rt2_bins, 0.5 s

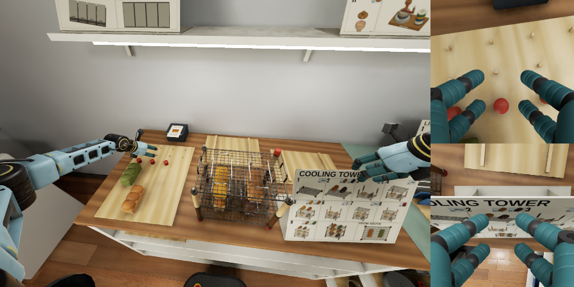R 424 -410 1163, 24 2 -97, 9 -100 0, 26, tips 18 -21 131, 19 21 131, -19 21 131, -19 -22 131. L 628 417 944, 56 -10 -82, -17 -98 0, 36, tips 18 26 131, 19 -26 131, -19 -26 131, -19 26 131. Base. Head 6 44. Camera 135 8 1518, 71 8 -70, 10 -99 0

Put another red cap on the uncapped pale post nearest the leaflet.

0 128 128 128 128 128 128 195 128 128 128 128 128 128 128 128 128 128 128 128 127 128 88 128 128 128 172 128 128 128 128 128 128 128 128 128 128 128 128 128 128 128 128 128
